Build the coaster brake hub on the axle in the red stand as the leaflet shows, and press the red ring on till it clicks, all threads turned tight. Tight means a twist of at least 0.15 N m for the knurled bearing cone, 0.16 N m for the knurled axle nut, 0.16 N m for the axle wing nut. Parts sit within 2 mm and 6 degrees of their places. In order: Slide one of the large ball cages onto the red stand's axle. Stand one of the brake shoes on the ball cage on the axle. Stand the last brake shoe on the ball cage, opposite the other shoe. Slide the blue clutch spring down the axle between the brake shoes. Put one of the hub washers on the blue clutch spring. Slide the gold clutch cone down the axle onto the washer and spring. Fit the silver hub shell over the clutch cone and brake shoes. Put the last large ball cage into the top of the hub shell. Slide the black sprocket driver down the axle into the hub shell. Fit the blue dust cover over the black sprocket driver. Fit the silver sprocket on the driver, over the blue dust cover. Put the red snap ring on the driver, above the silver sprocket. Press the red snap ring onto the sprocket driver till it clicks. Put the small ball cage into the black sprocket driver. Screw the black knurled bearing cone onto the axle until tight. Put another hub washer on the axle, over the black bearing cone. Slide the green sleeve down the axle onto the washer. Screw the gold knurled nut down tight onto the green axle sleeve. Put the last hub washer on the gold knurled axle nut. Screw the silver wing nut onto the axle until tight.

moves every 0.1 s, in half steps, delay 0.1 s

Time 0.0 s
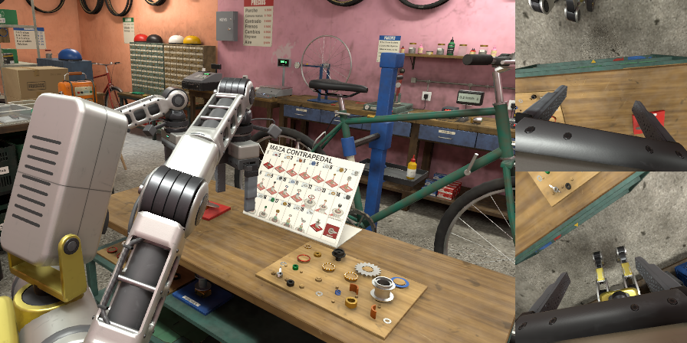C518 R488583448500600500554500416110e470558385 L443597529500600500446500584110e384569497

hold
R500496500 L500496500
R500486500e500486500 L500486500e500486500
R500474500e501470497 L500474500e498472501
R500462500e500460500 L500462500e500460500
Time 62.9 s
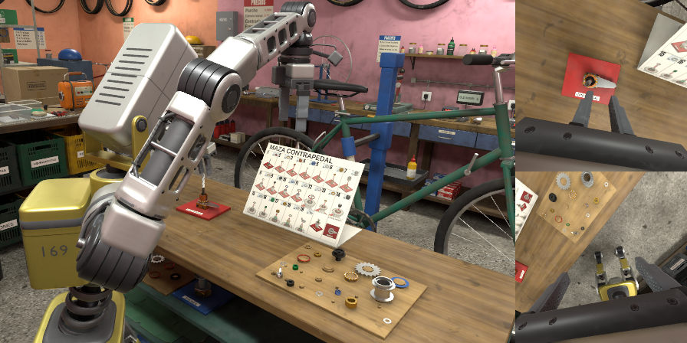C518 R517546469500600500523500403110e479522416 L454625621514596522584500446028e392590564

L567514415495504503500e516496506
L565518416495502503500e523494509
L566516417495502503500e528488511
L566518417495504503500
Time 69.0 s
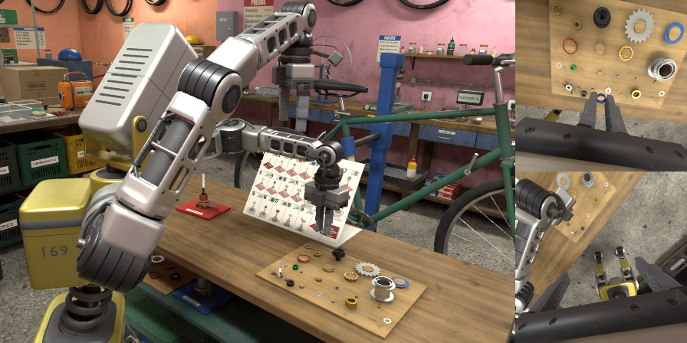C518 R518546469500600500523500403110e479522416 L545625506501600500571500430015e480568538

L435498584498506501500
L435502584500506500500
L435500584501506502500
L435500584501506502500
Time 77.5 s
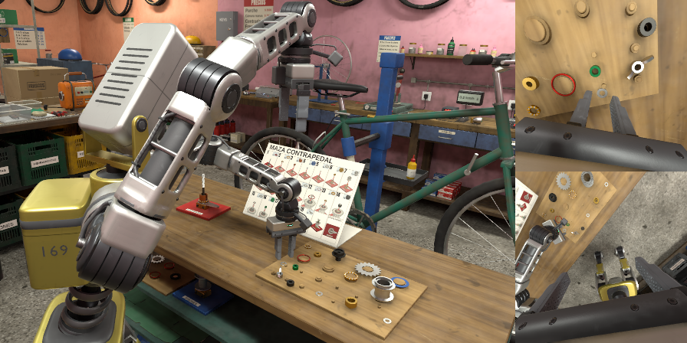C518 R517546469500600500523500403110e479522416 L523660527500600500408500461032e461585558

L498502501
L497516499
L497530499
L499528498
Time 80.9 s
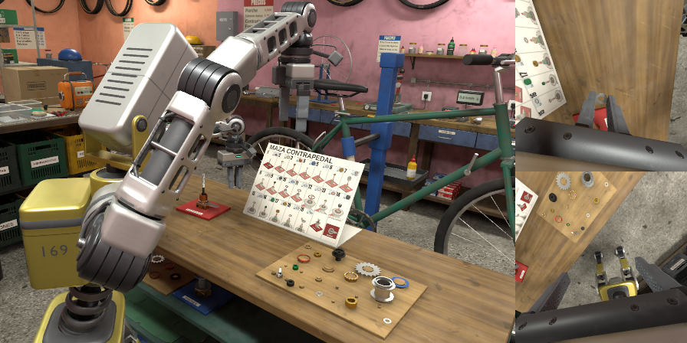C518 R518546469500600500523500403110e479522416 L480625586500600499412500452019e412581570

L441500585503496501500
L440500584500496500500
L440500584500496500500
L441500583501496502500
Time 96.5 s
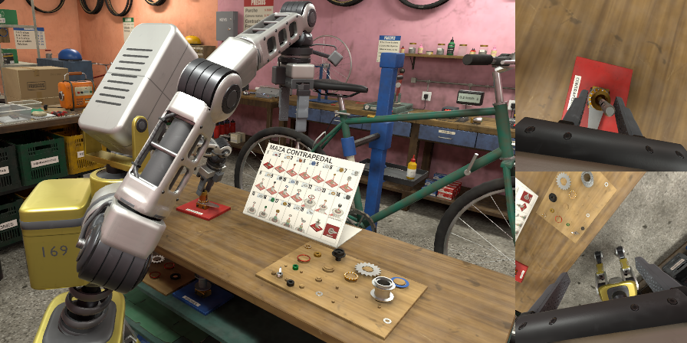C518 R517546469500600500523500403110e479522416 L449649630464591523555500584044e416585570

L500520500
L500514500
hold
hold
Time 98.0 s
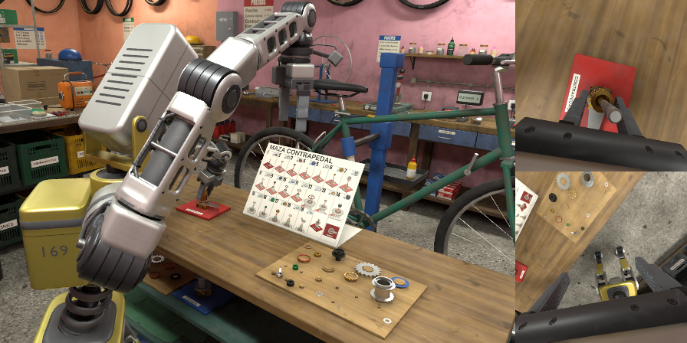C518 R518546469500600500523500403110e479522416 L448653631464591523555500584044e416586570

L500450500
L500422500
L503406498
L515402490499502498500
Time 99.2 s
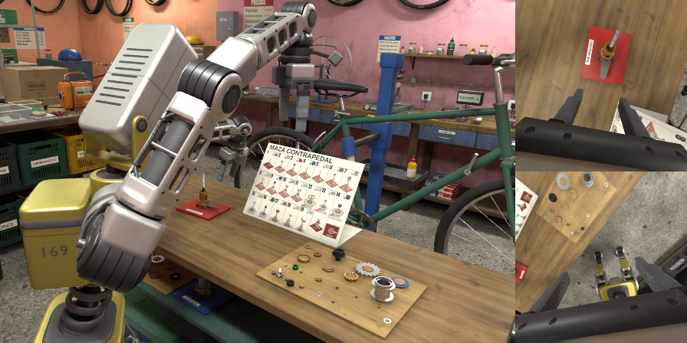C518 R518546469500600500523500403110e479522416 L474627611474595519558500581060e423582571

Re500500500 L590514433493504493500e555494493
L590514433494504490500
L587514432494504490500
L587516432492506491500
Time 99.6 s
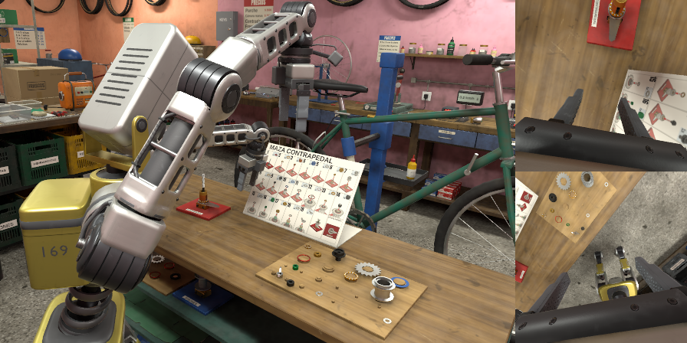C518 R518546469500600500523500403110e479522416 L496631594482597515561500579060e438582568

L587516432492506491500
L587516432493504493500
L587514432493504493500
L589514431494504490500
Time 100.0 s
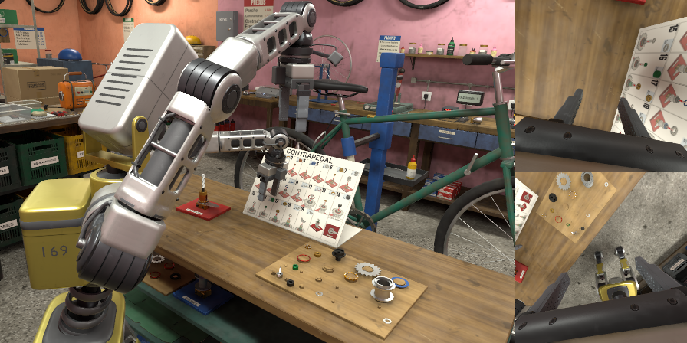C518 R518546469500600500523500403110e479522416 L513634581487599510564500577060e449583565

L589514431494504490500
L587514432492504491500
L587514432492504491500
L586514433495504492500
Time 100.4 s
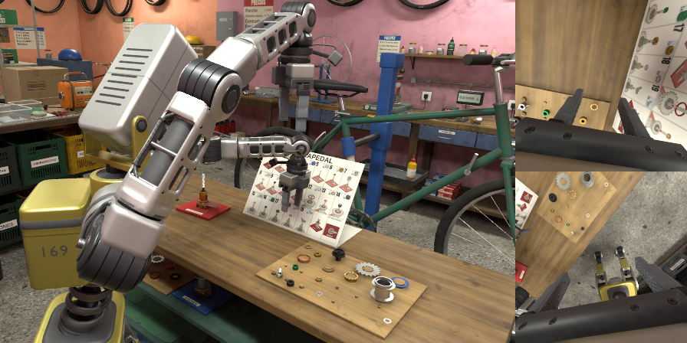C518 R517546469500600500523500403110e479522416 L532637566494600505566500575060e464585556

L579512438495504492500
L562510453496504493500
L542508469497502495500
L521504484
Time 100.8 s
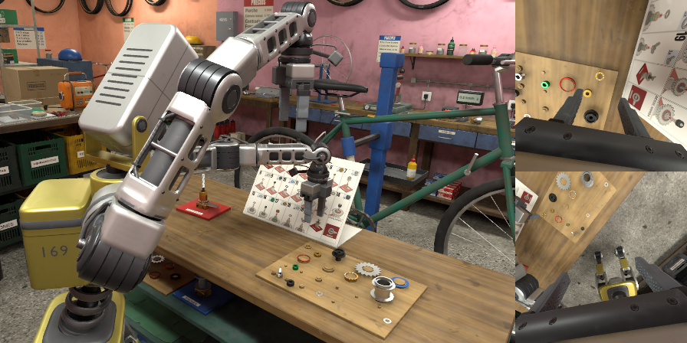C518 R518546469500600500523500403110e479522416 L549639553499600501568500573060e478586544

hold
hold
hold
hold
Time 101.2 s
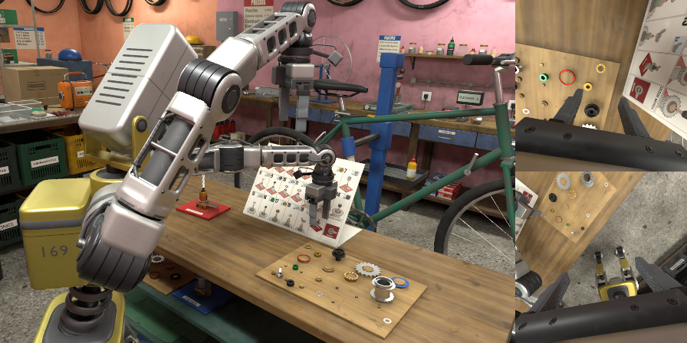C518 R517546469500600500523500403110e479522416 L552640551500600500568500573060e480586541

B500500496
L500500500 B500500485
B500500469
L502500496 B500500454
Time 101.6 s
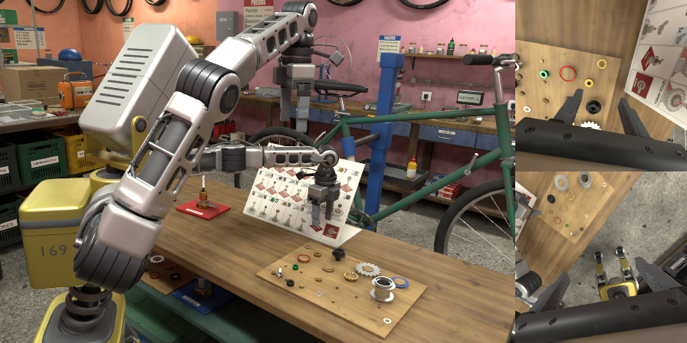C518 R519546465500600500519500402110e478522413 L557640545500600500571500570060e485586538

R502500496 L504500495500502500500 B500500443
R500500497 B500500435
B500500431
B500500431
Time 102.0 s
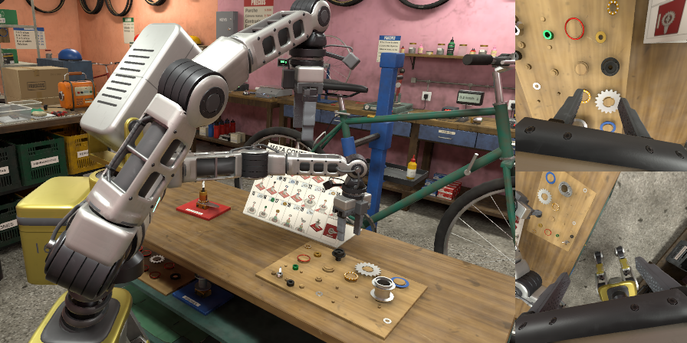C518 R522546448500600500502500400110e474522405 L572640521500600500582500557060e498586528

B500500436
B500500445
B500500457
B500500472
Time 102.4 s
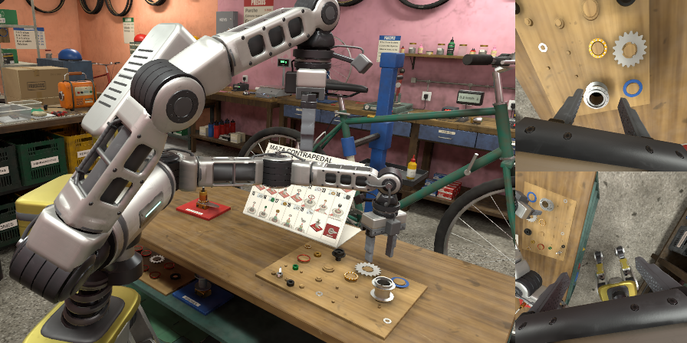C518 R522546429500600500484500401110e467522396 L585640492500600500591500541060e514586511

L501500503 B500500488
R501500503 L498500506
hold
hold
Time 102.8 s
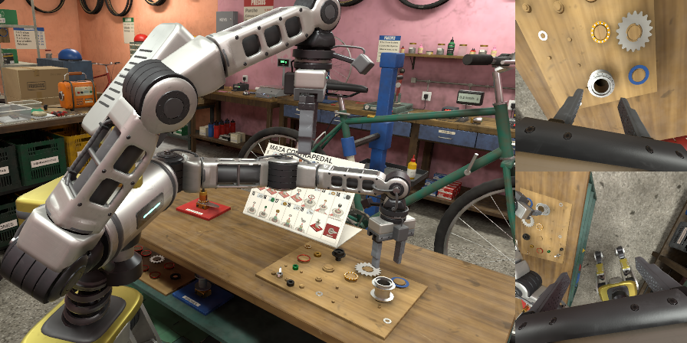C518 R521546426500600500481500402110e464522394 L586640487500600500593500537060e517586507

L501500498
R500500500
hold
hold
hold
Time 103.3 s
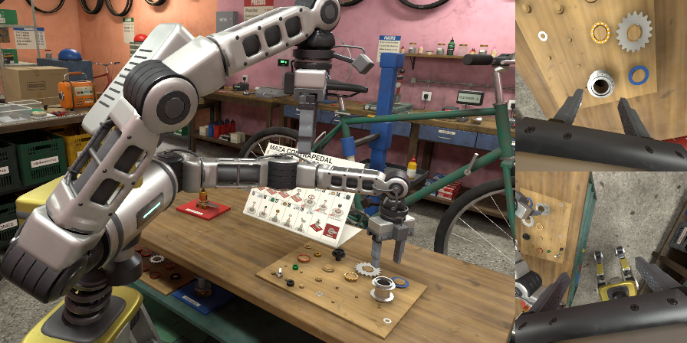C518 R521546426500600500481500402110e465522394 L586640487500600500593500538060e517586507

L500516500
L501532498
L501536498
L501530498
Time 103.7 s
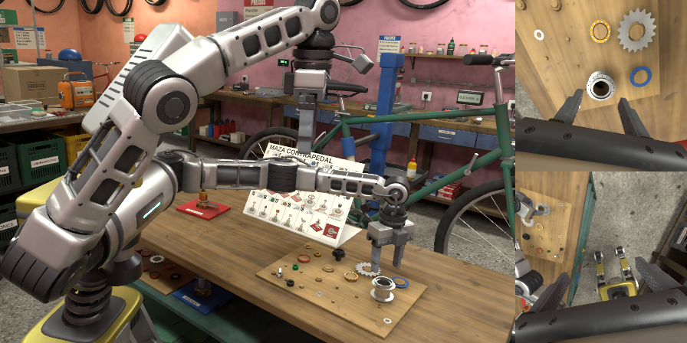C518 R521546426500600500481500402110e465522394 L587645486500600500593500538060e517588506

L501518498
L500506500
hold
hold
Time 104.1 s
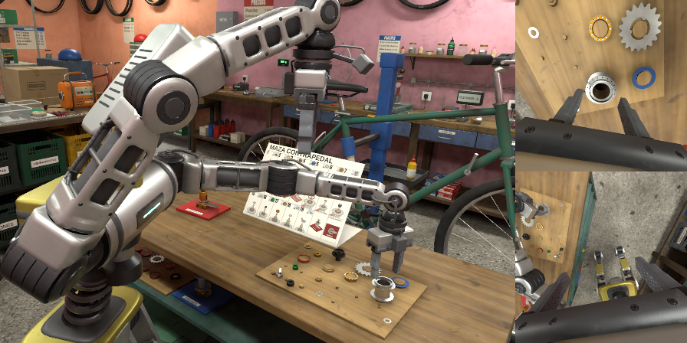C518 R521546426500600500481500402110e465522394 L587647486500600500593500537060e517589506

L500512500
L500526500501498503500
L499528502
L500522500500500500500
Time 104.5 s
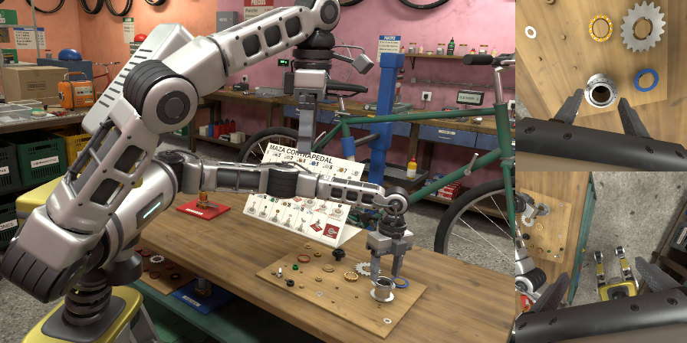C518 R521546426500600500481500402110e465522394 L587651486499600500592501538060e517591505

L500514500
L500510500
hold
L500502500
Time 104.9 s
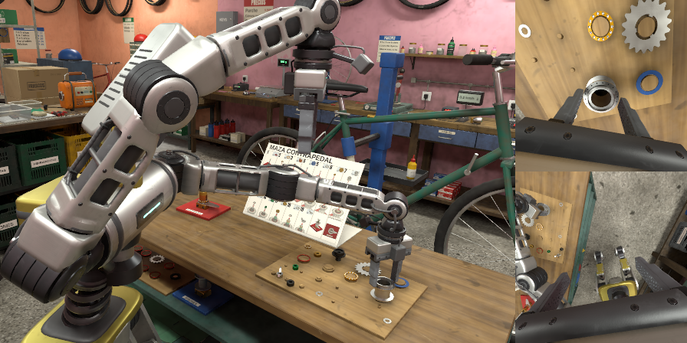C518 R521546426500600500481500402110e465522394 L586654486500600500592500538060e517592504

L500500500500500500460
L500500500500500500460
L500500500500500500460
L500500500500500500490
L500500500500500500490
L500500500500500500490
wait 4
L500478500
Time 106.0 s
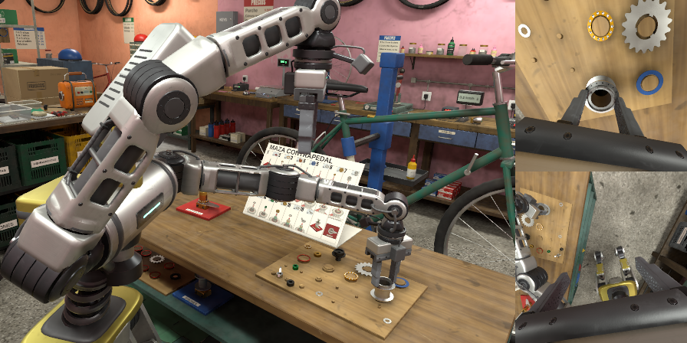C518 R521546426500600500481500402110e465522394 L587654486500600500593500538047e517592504

L500452500
L499420502
L497400505
L493394515
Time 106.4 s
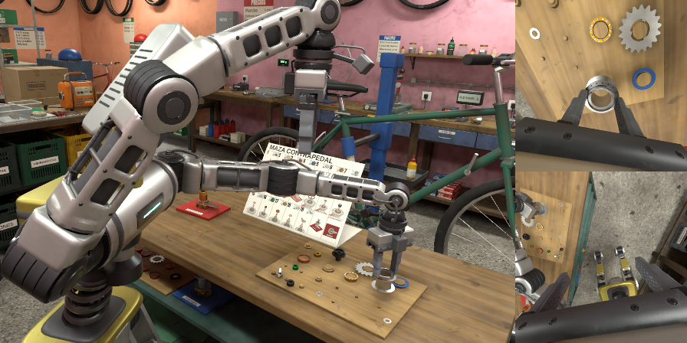C518 R521546426500600500481500402110e465522394 L586645486499600500593500538047e517588506

L485398526
L475408546500498500500
L465420561
L457442577
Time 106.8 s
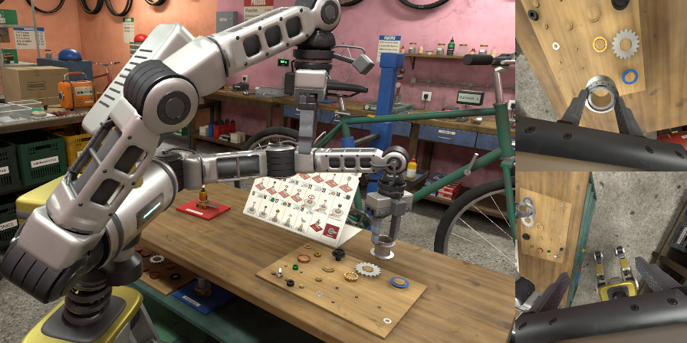C518 R521546426500600500481500402110e465522394 L583623492500600500592500538047e515578514

L452462586
L450478592500498500500
L449488593
L446494594
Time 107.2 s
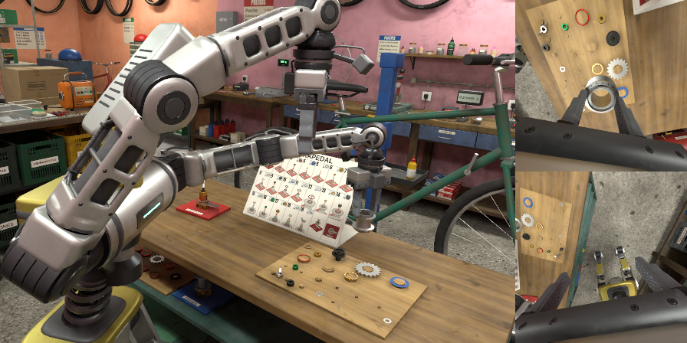C518 R521546426500600500481500402110e465522394 L573613511500600500592500539047e506576532

L446496594
L448498595499498502500
L448498595
L448496595
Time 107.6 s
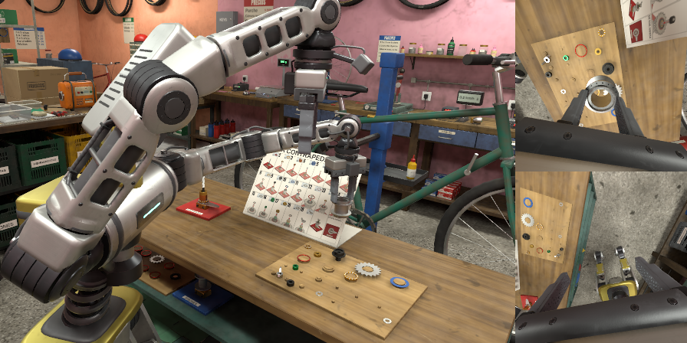C518 R521546426500600500481500402110e465522394 L562613531500600500592500540047e494578546

L449496593
L447496592502498501500
L446496594
L448496595500498500500
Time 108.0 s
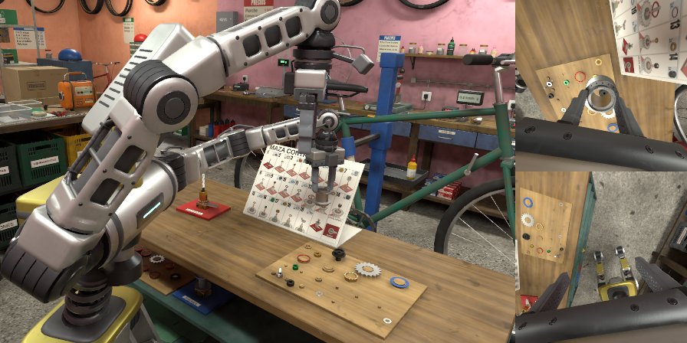C518 R521546426500600500481500402110e465522394 L550612552500600500591501541047e482579555

L448496595
L448496595501498498500
L448496595
L448496595
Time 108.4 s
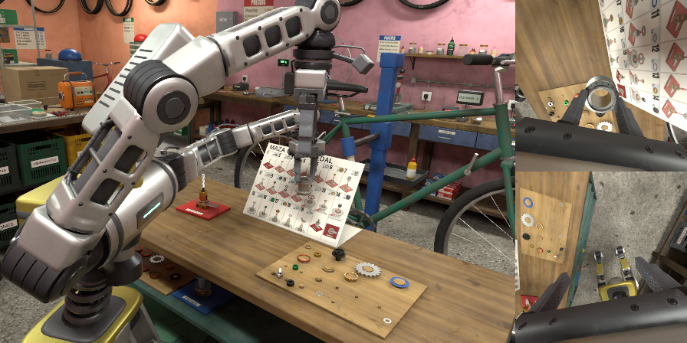C518 R521546426500600500481500402110e465522394 L539612573500600500591500542047e472580560

L447496592
L449496591502498501500
L453498584
L465498565500498500500
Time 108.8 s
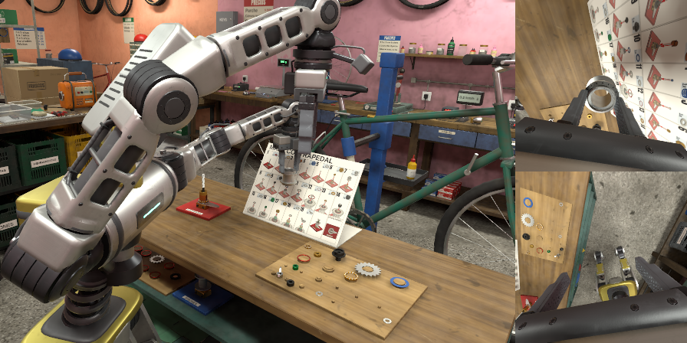C518 R521546426500600500481500402110e465522394 L527611593500600500590500543047e467580562

L476498544
L489498521
hold
hold
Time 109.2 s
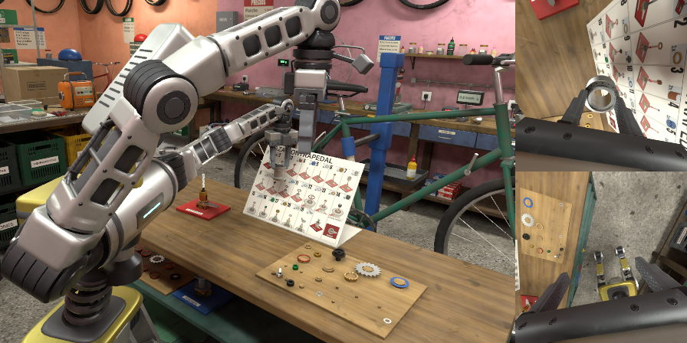C518 R521546426500600500481500402110e465522394 L521611604500600500590500544047e468579562

hold
L500498500
hold
B500500504
B500500515
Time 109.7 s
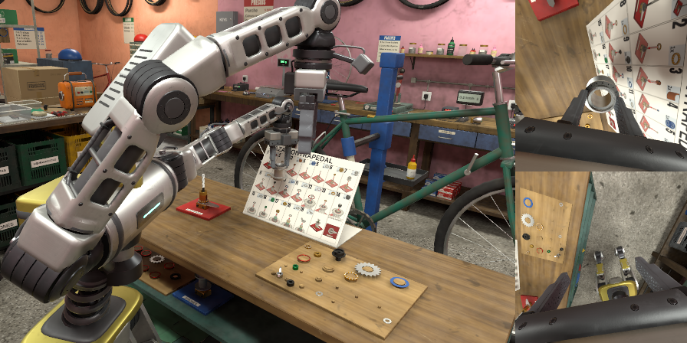C518 R521546426500600500481500402110e465522394 L521611604500600500590500544047e468579562

B500500531
L498500503 B500500547
L496500502 B500500558
R499500502 L497498500 B500500565
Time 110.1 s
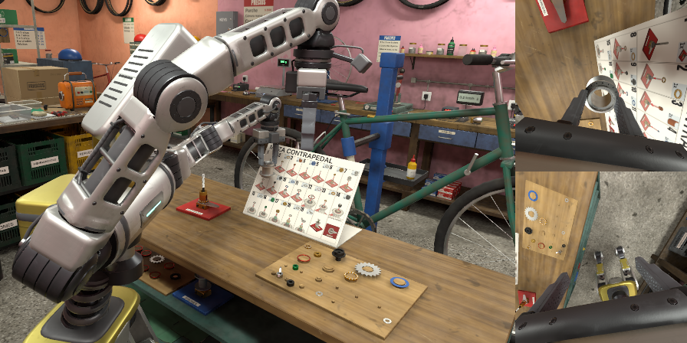C518 R522546435500600500489500401110e468522398 L507611612500600500586500551047e457579565

R499500502 L497498500 B500500568
B500500567
B500500561
L502498499 B500500550
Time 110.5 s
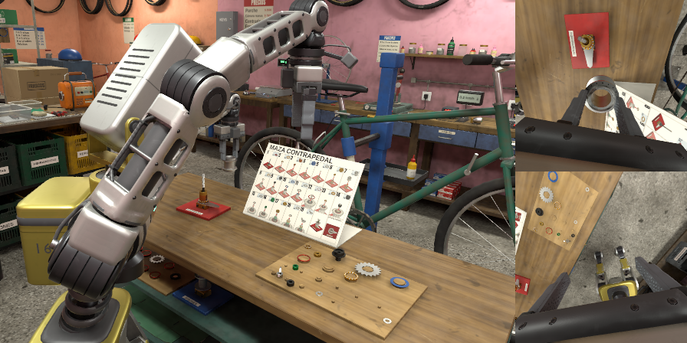C518 R521546455500600500509500400110e476522408 L470611626500600500574500567047e431579570

B500500536
L503498498 B500500520
R503500498 L504498499
R502500496 L506498498
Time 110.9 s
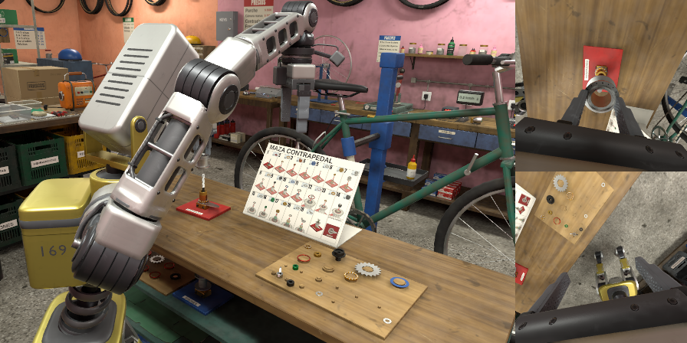C518 R518546467500600500521500402110e479522415 L448611630500600500566500575047e415579570

hold
hold
hold
hold
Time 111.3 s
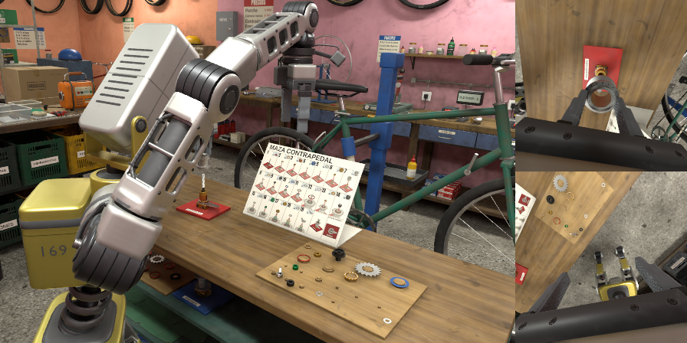C518 R518546466500600500521500402110e479522414 L449611630500600500566500575047e416579570

hold
L500520500
L500544500
L498566501
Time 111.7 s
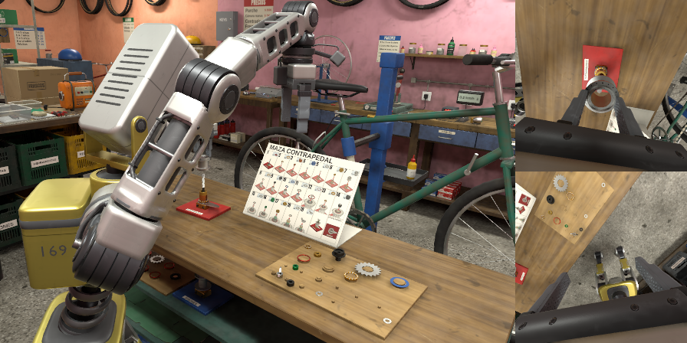C518 R518546466500600500521500402110e479522414 L449614630500600500566500575047e415580570

L500578500500502500500
L499576498
L499566498
L500544500
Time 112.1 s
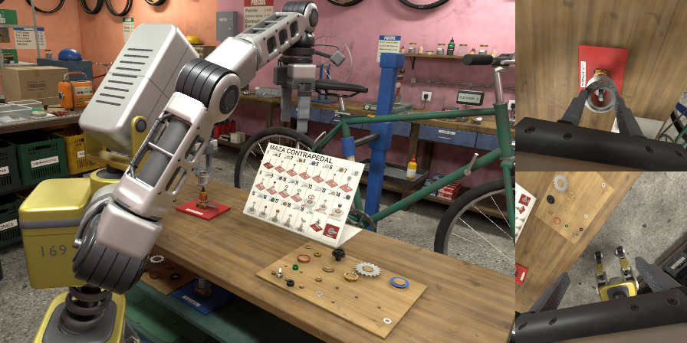C518 R518546466500600500521500402110e479522414 L449632630500600500566500575047e410582570

L498524501
L499510498
L499502498
L500498500
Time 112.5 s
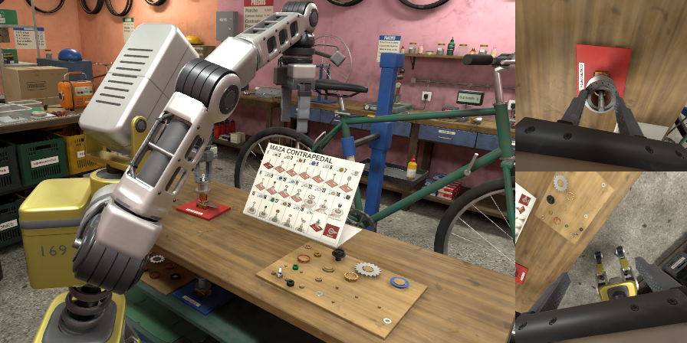C518 R518546466500600500521500402110e479522414 L449636630500600500566500575047e410583570

hold
hold
hold
L502500499
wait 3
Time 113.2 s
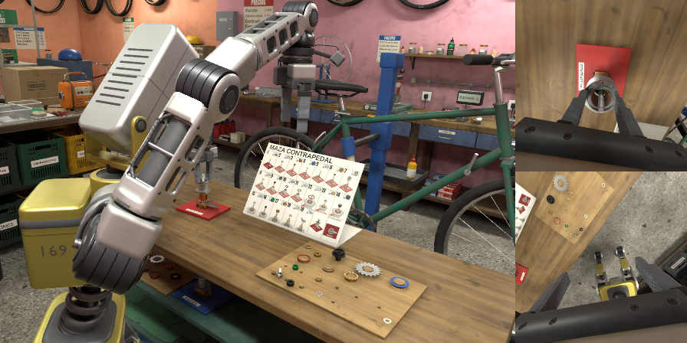C518 R518546466500600500521500402110e479522414 L449636630500600500566500575047e410583570

L500500500
L500506500
L500510500
L498510501
L500510500
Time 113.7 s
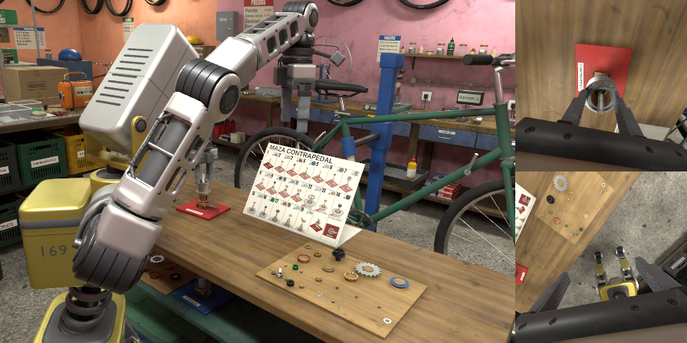C518 R518546466500600500521500402110e479522414 L449638630500600500566500575047e410583570

L500510500
L500510500
L500508500
L500508500
